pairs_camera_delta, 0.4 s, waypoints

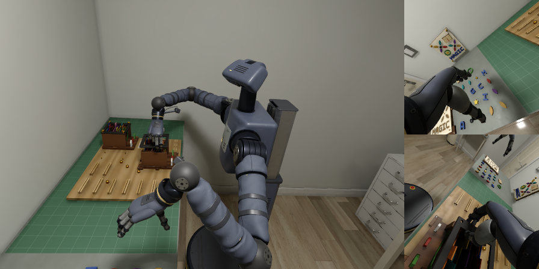R -224 58 1187, -7 86 50, 4 51 -86, 18, tips 15 28 124, 24 61 125, 6 61 125, -10 43 56, -22 41 51. L -160 262 637, -7 88 46, 100 4 7, 96, tips 15 12 123, 21 -106 124, 4 -106 125, -13 -107 122, -28 -104 102. Base. Camera 784, 7 -88 -46

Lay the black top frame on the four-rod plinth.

R: position x=+0 y=+3 z=+2 rotation rx=+0.4 ry=-0.1 rz=+2.5 grip=-15 thumb thumb_x=+2 thumb_y=+22 thumb_z=-7 index index_x=-2 index_y=-12 index_z=-4 middle middle_x=-1 middle_y=-10 middle_z=-4 ring ring_x=+0 ring_y=+0 ring_z=+0 little little_x=+0 little_y=+0 little_z=+0 | base forward=+0 left=+0 turn_left=+0.0
